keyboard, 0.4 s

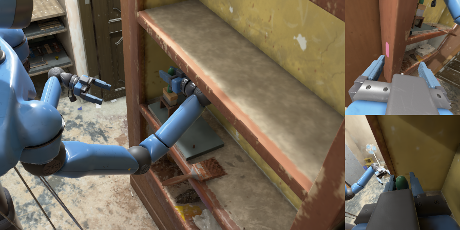R 15 861 1163, -57 18 80, 81 1 58, 39. L -263 1073 1271, 94 24 -23, -24 0 -97, 94. Base. Camera 2235, 3 68 73, 100 -4 0

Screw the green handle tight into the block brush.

R> a5 s6 q21 x39
